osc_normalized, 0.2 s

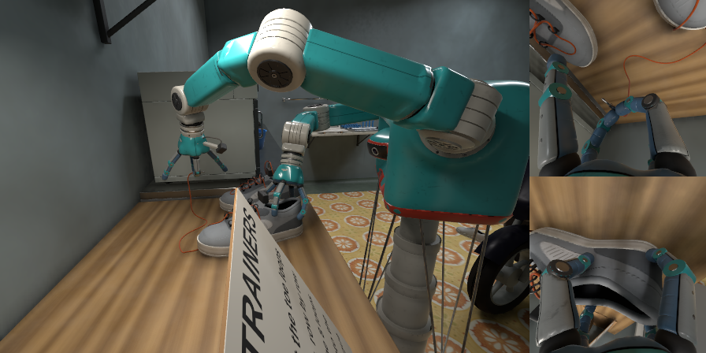R 372 196 62, 8 41 -91, -99 13 -3, 84, tips 0 -50 123, 56 0 123, 0 47 123, -56 0 123. L 626 204 153, 19 -22 -96, -62 72 -29, 0, tips 0 6 111, 85 0 117, 0 -7 111, -82 0 118. Base. Camera 207 803 364, 31 -90 -30, -95 -32 -3

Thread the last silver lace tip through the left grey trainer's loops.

[0.000, 0.000, 0.000, 0.000, 0.000, 0.000, -0.09, 0.000, 0.000, 0.000, 0.000, 0.000, -0.006, 0.000, 0.000, 0.000, 0.000, 0.000, 0.000, 0.107, -0.160, 0.175, -0.110, -0.108, -0.037, 1.00, 0.000, -0.006, -0.006, -0.008, 0.000, 0.009, 0.000, 0.006, -0.013, 0.004, 0.000, 0.008, 0.000, 0.000, 0.000]
